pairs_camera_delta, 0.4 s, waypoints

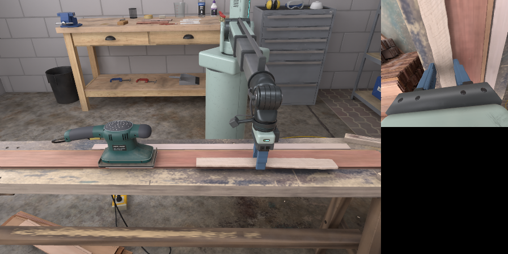R 220 108 848, 2 87 50, 3 -50 87, 44. Camera 561, -2 -87 -50

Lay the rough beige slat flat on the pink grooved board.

position x=+101 y=-18 z=+26 rotation rx=+0.1 ry=+0.1 rz=-0.2 grip=-10
